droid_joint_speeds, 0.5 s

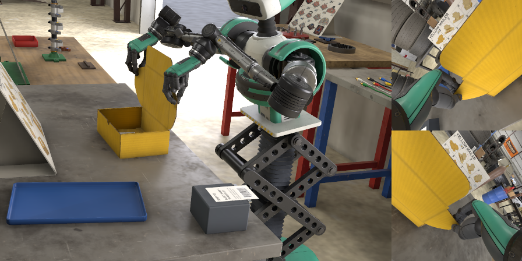R joints 91 55 -60 128 62 -94 49, 486 -148 199, 6 -12 -99, 97 22 3, 0, tips 15 41 124, 24 52 125, 7 53 124, -10 42 56, -22 42 51. L joints 97 61 -65 134 64 -99 62, 456 179 196, 2 14 -99, -100 2 -2, 0, tips 15 -41 124, 25 -52 125, 6 -53 125, -10 -42 56, -22 -42 51. Torso joints 181. Base. Camera 1019 1712 688, -36 -87 -34, -93 35 9

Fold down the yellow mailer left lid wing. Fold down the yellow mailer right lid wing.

[-0.16, 0.17, 0.12, -0.08, 0.23, 0.56, -0.75, 1.00, 0.000, 0.000, 0.000, 0.000, 0.000, 0.000, 0.000, 0.000, 0.000, 0.000, 0.000, 0.000, 0.000, 0.000, 0.000, -0.16, 0.28, 0.10, 0.02, 0.09, 0.66, -0.70, 1.00, 0.000, 0.000, 0.000, 0.000, 0.000, 0.000, 0.000, 0.000, 0.000, 0.000, 0.000, 0.000, 0.000, 0.000, 0.000, 0.000, 0.000, 0.000, 0.000]
